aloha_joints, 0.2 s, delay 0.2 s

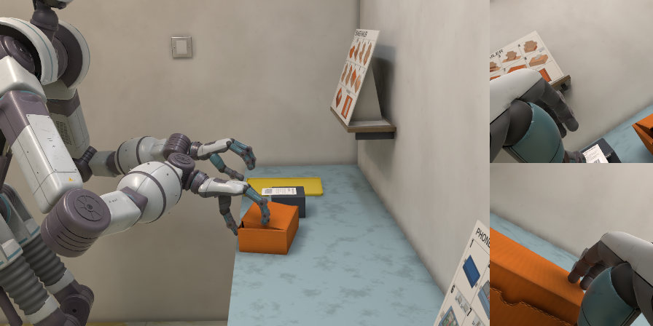R joints 53 40 -67 119 -19 -91 87, 657 -146 837, 42 -16 -89, 83 -32 45, 75, tips 21 10 153, 30 105 155, 5 105 154. L joints 15 32 -17 124 -6 -25 35, 654 156 912, 71 -22 -67, -65 18 -74, 31, tips 21 -32 153, 29 -83 155, 6 -84 155. Torso joints 495. Base. Camera 604 -1655 1388, 3 97 -24, 100 -4 -3
[0.264, 0.550, -0.289, 2.159, -0.103, -0.430, 0.603, 0.26, 0.021, -0.032, 0.153, 0.029, -0.083, 0.155, 0.006, -0.084, 0.155, 0.927, 0.701, -1.164, 2.079, -0.333, -1.584, 1.513, 0.63, 0.021, 0.010, 0.153, 0.030, 0.105, 0.155, 0.005, 0.105, 0.154, 0.495, 0.000, 0.000, 0.000]

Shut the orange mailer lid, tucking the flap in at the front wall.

[0.159, 0.339, -0.219, 2.170, -0.308, -0.519, 0.578, 0.26, 0.021, -0.032, 0.153, 0.029, -0.083, 0.154, 0.006, -0.084, 0.155, 0.913, 0.746, -1.148, 2.198, -0.323, -1.653, 1.489, 0.62, 0.022, 0.011, 0.153, 0.030, 0.105, 0.155, 0.006, 0.104, 0.154, 0.495, 0.000, 0.000, 0.000]
